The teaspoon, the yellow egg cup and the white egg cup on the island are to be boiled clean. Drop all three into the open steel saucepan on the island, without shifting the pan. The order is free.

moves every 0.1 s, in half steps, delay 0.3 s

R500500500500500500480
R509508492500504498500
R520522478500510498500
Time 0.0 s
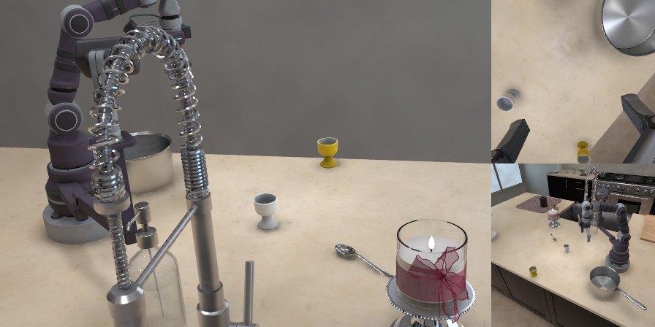C524 R456599588500600500452500588092e413562570

R539542460499520496500
R556560440499528494500
R568574428500534490500
R576582418500538488500
R580586416500540488500
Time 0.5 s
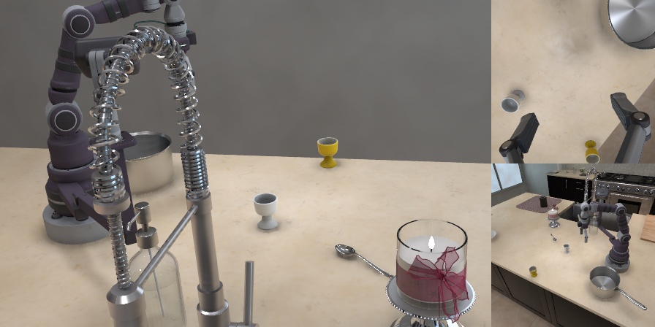C524 R460603584501600500457501591073e414562569

R580586416500542488500
R582586415502542487500
R581586413502542487500
R580586416502540487500
R578584418502538487500
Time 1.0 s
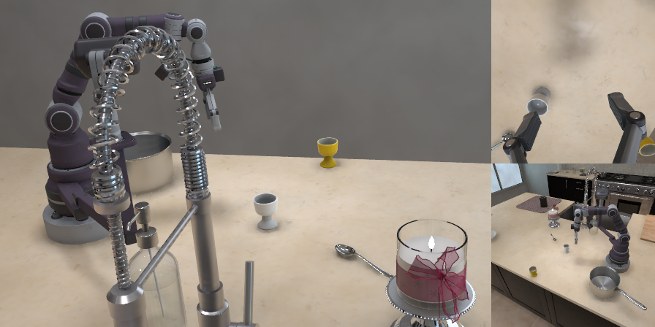C524 R475620568508600499483502599072e423566567

R568574428502534487500
R554558443502528489500
R536538463
R521520480501510496500
hold
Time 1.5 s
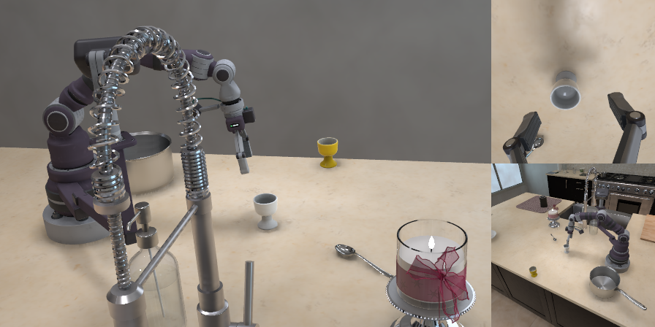C524 R490637552515599498510501600072e436577560

hold
hold
hold
R506522499
R512544498500500502500
R516564497
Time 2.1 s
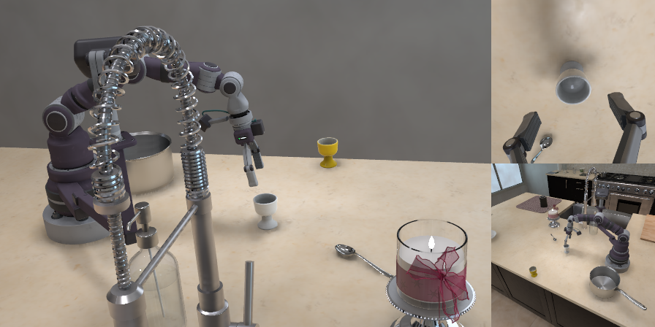C524 R494640548517599497516500599072e440583557

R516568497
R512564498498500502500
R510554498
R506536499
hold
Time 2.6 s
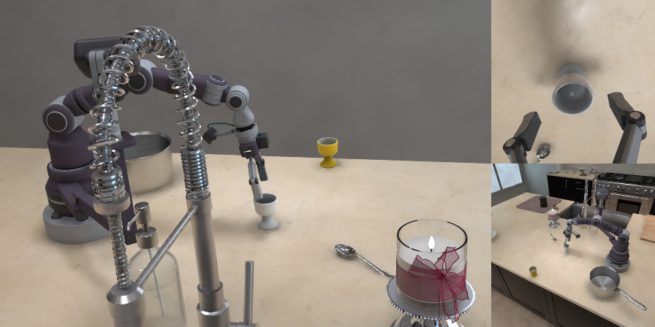C524 R496649548516599498516500599072e443589557

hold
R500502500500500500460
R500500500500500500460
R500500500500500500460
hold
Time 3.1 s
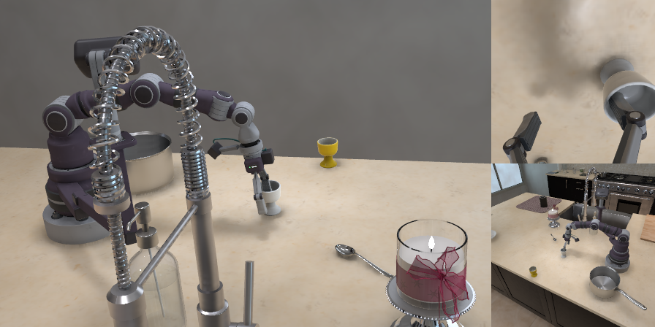C524 R497656548515599497516501599072e445595557

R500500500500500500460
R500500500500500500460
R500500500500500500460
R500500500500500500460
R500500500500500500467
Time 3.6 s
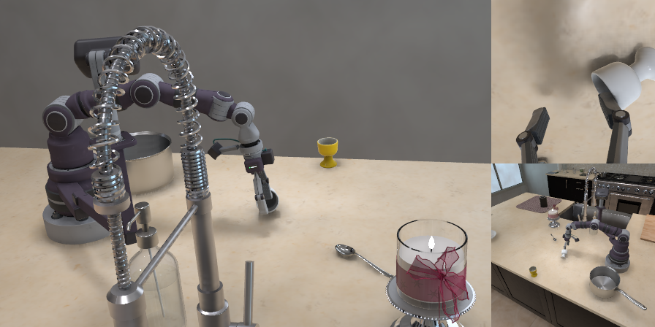C524 R497656548515599497516501599051e445595557

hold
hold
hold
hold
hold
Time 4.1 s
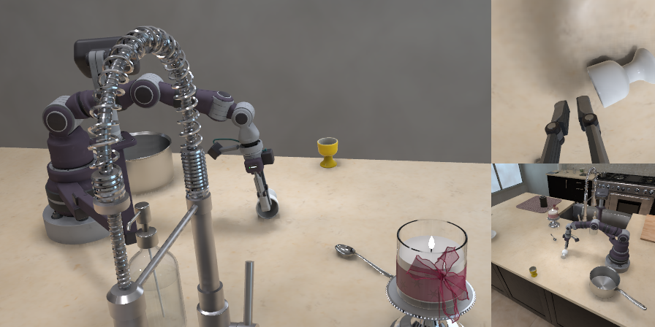C524 R497656548515599497516501599006e445595557

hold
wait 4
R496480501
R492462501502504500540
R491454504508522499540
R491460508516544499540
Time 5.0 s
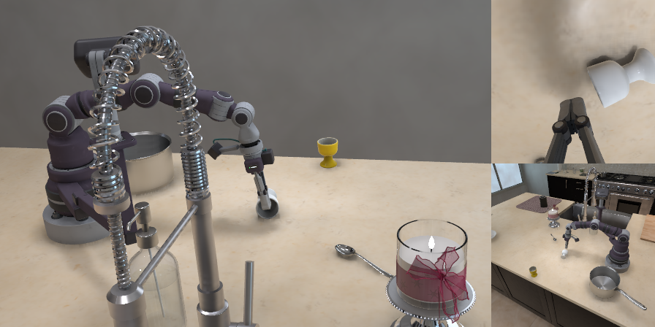C524 R497656548515599497516501599000e445595557

R494476511522564500540
R496490513527578501540
R499500515529584503540
R499504515531586504540
R499504515532586506536
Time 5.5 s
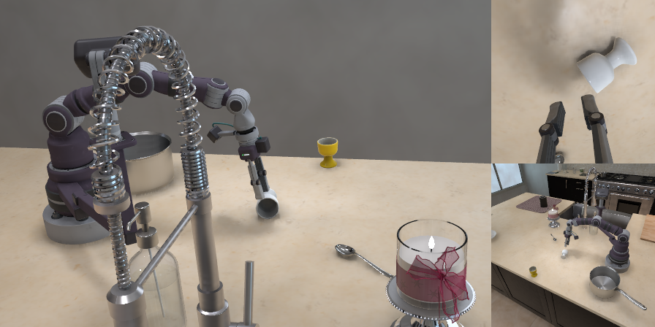C524 R496648549516599502539492592025e443589556

R498504513532586508500
R498504513531586510500
R501506514531584512500
R501516516529578513500
R503526516525568512500
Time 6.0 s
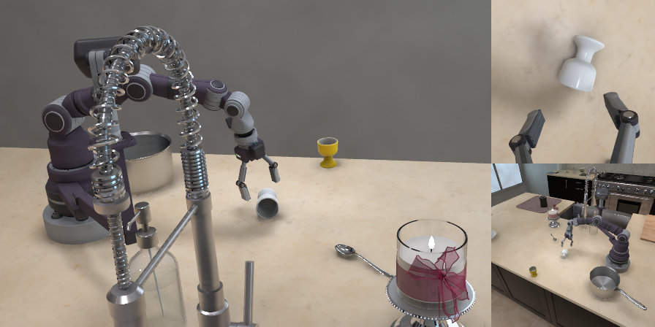C524 R495649552517598513584479549069e442590552

R505536515516546509500
R507542513
R508544511
R508544511502502500500
R508542511
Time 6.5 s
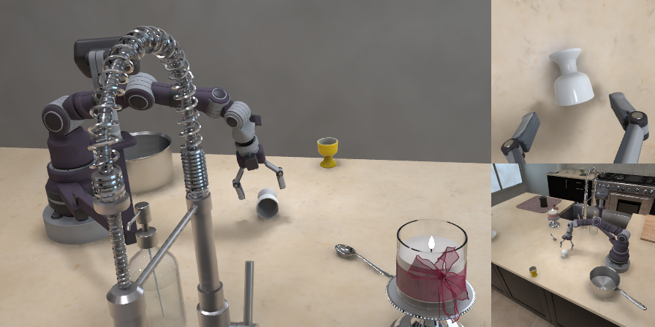C524 R496654555517596522598482501074e443594550

R508538509500500500460
R505526507500500500460
R503514504500500500460
hold
R500502500500500500460
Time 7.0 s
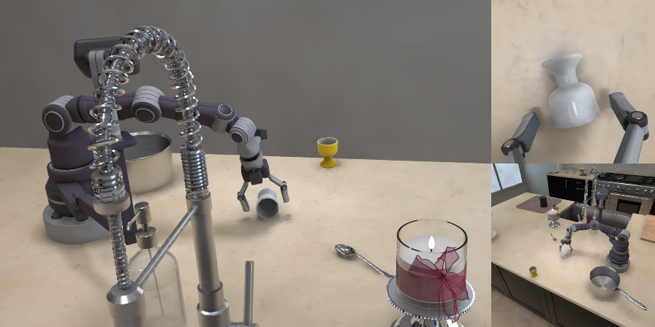C524 R497662557517596523598483499074e445601552

R500500500500500500460
R500500500500500500460
R500500500500500500490
R500500500500500500490
R500500500500500500490
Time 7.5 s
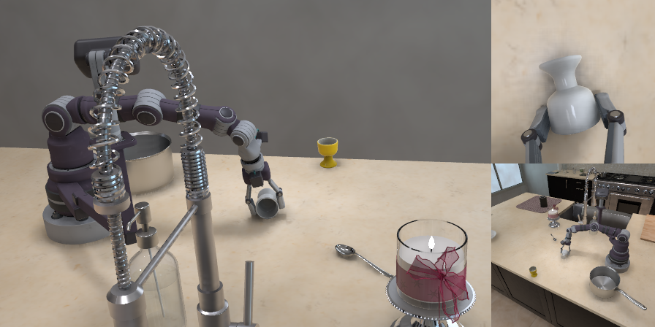C524 R498663557517596523598482499048e445603552

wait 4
R499496494500514502500
R496492489501530506500
R494486479502552510500
R490482471502568512500
R489480465502582512500
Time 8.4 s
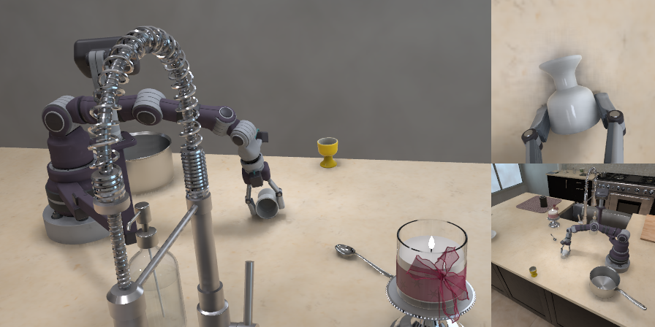C524 R497663557518596522598483495047e445602552

R487480464502588512500
R489484463502590512500
R491490463504590509500
R493498463503592507500
R495504462503592506500
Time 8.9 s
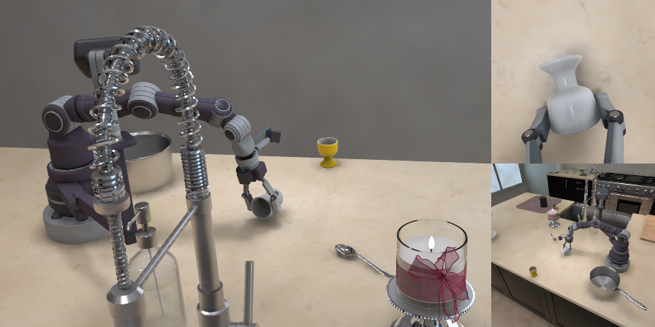C524 R495659551520597514584491447047e444598550

R497510462505592503500
R497514462505592503500
R499516464506590501500
R500518465506584499500
R501516471504570497500
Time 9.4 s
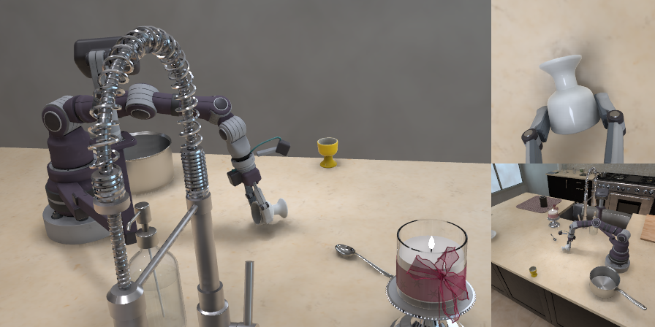C524 R494660543521598504536496407047e443598548

R500512478502552498500
R499508486502532498500
R501504494502516498514
R500502498500506500511
R500500500
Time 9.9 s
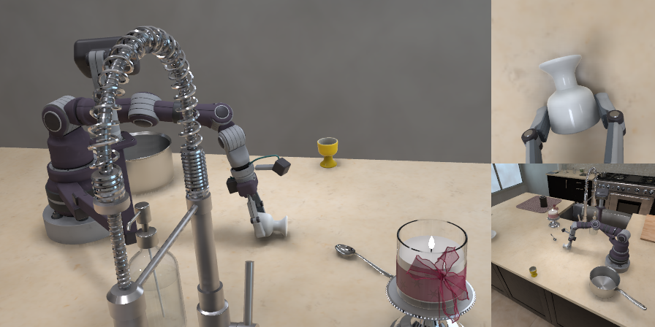C524 R494663537522598496485500401047e443602547

hold
R500502498500500498500
R498506498498500488500
R504500499495498472500
R511494504491498463500e462456440
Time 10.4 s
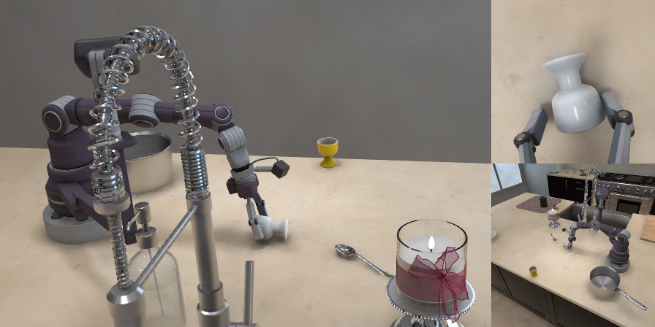C524 R494663536522597496481500402059e444602548

R505492503493498465500e467442466
R496500503497500472500e477448484
R490504500499500476500e482462489
R492504500497500476500e486474492
R496502501497500474500e489480496
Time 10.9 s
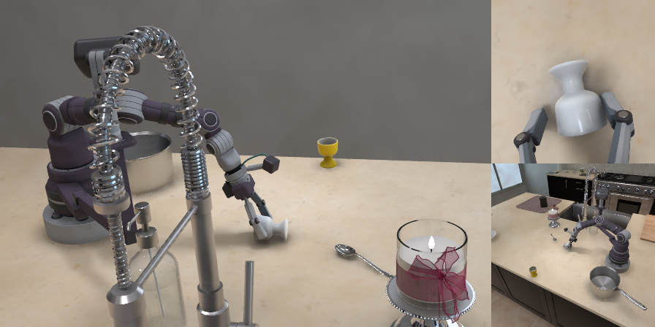C524 R495663536540591491482498402059e438597539

R498502500493500463500e491484498
R500502502489500443500e495496495
R498502502488500425500e503516495
R496500503487500419500e517540503
R494498499488502427500e527554513
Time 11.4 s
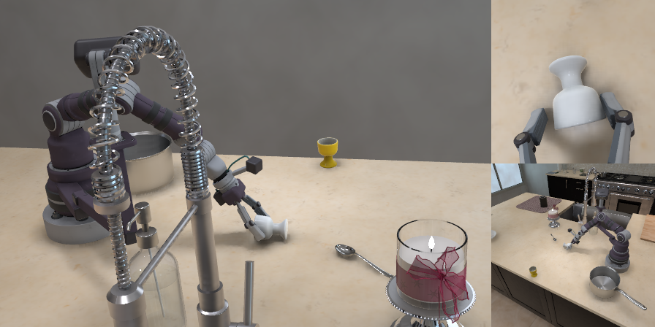C524 R494664536557581489481499402059e435591537

R495498495489504441500e531558525
R497498494493502461500e525546524
hold
R500498500498500490500
hold
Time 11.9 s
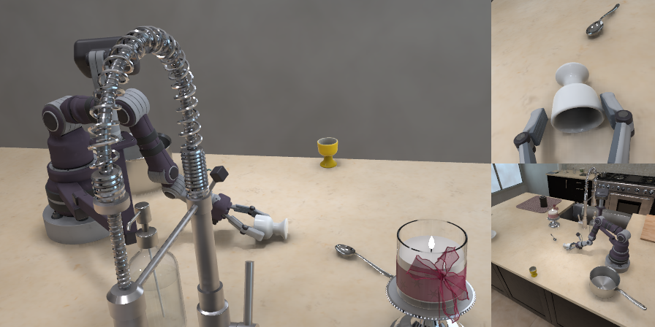C524 R494664537588544483481500402059e438597539

hold
hold
R500500500500500500460
R500500500500500500460
R500500500500500500460
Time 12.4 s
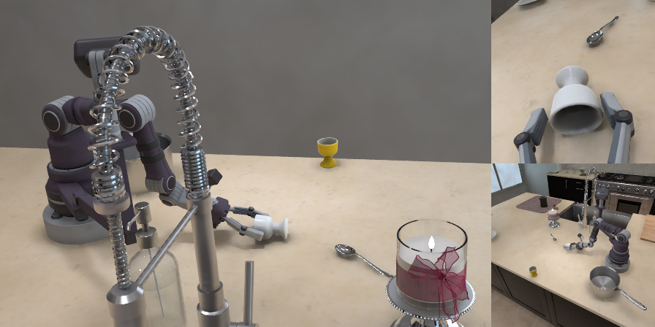C524 R494664536591537482481500402059e440601541

R500500500500500500460
R500500500500500500460
R500500500500500500490
R500500500500500500490
R500500500500500500490
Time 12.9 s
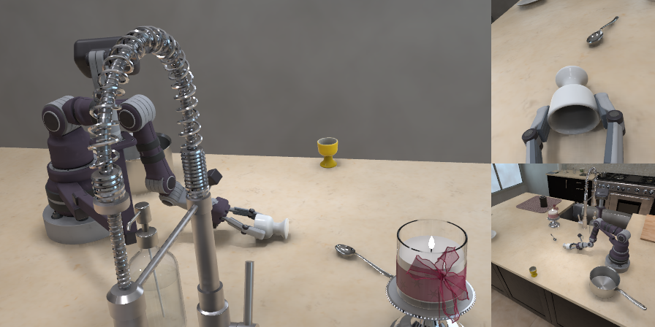C524 R494664536591537482481500402047e440601541

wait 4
R511484496
R524468489
R548458477500504502500
R568460463501506504500
R578472450503512506500
R583484442503514507500
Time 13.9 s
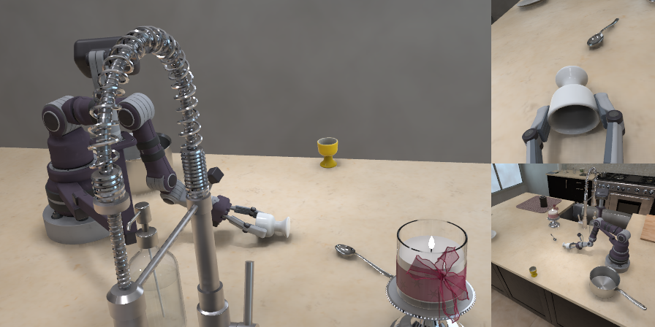C524 R495662536591538482481500402046e440599540

R580496440503516507500
R578500440501516508500
R568502448501514506500
R553500459501512504500
R532500476
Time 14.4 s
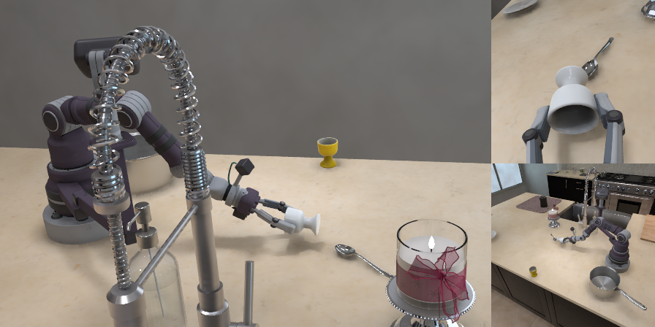C524 R510657527588542477475500403046e439600539

R516500489500504502500
hold
hold
hold
hold
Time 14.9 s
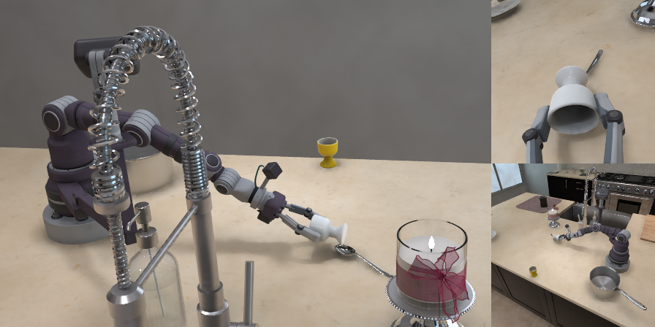C524 R520657519585544471468500405047e441610542

R502502500
R504506499
R504510499
R504512499
R502514500
R502512500
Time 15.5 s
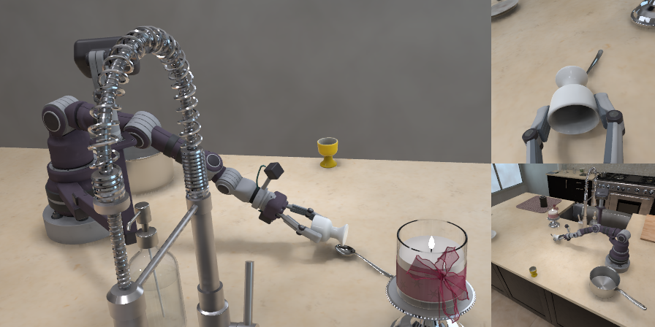C524 R521657519585545471467500405046e442611543

R500512500
R500510500
R500510500
R500506500
R500506500
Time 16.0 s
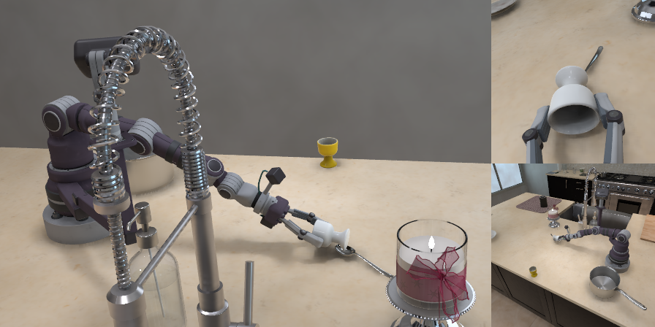C524 R521660519585545471467500405046e442615544

R500506500
hold
hold
R500500500500500500500
hold
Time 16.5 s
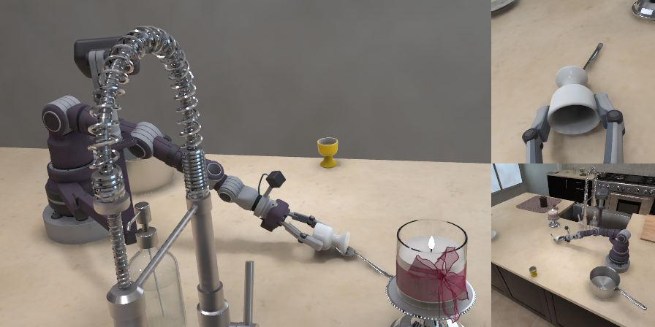C524 R521661519585545471467500405046e441617544

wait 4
R489500506
R476500511
R463500517
R457500520500498502500
R454500523
R454498523
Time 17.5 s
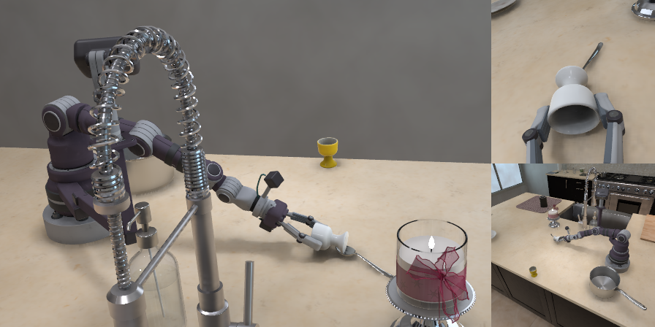C524 R520662519585544471467500405046e441614543

R453498521500498500500
R455498523
R455500521500498500500
R455500521500498500500
R455500521500496500500e496474503
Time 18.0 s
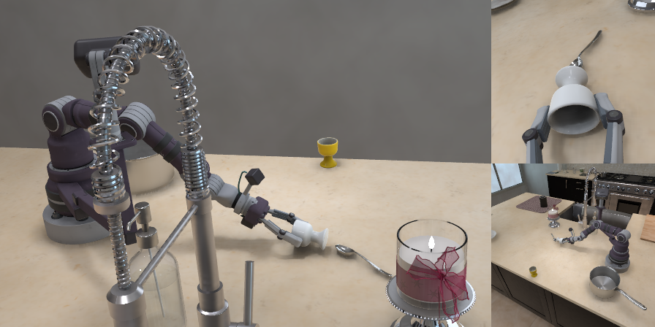C524 R511661524585545472468500405046e440604539

R455500523e500474510
R455500523
R455500523500498500500
R455500521
R455500521500498500500
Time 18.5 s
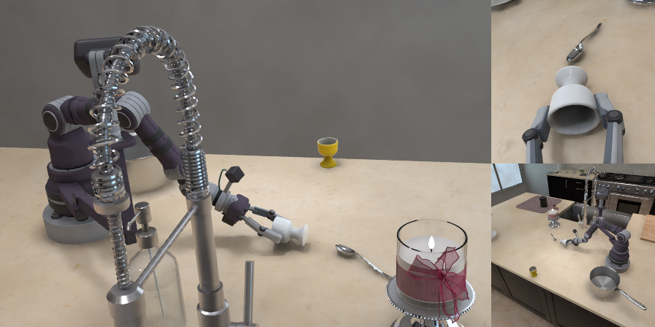C524 R501661528586544473470500405046e439598539

R461500518
R468500514
R480500510
hold
hold
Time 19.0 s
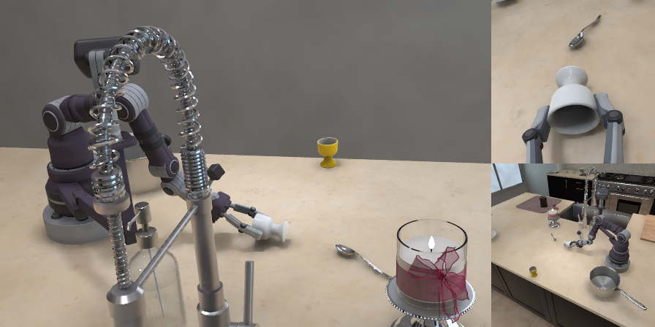C524 R492661533586544474471500404046e438595539

hold
hold
R502504500499500496500
R502510500496500491500
R502514500496500489500
R500514500496500489500
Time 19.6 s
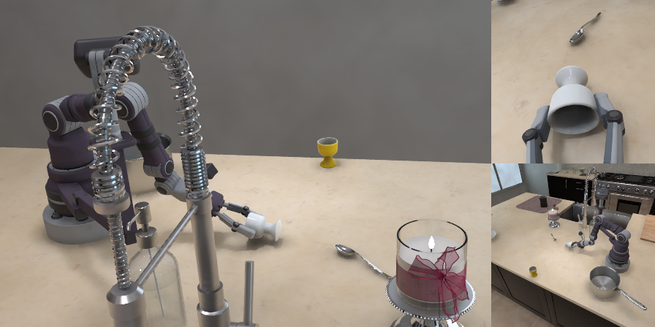C524 R490661534586545475472500404046e438595539

R498510500
R498506502499500496515
R500502500500500498511
hold
R500500500
